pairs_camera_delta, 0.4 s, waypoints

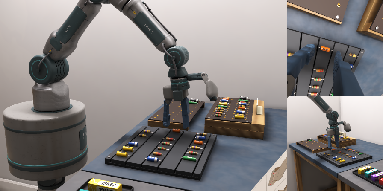R 148 106 1105, 13 97 18, 92 -5 -38, 56. Camera 394, -1 -97 -23

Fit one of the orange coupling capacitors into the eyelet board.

position x=+0 y=+21 z=+11 rotation rx=+0.0 ry=+0.1 rz=+0.1
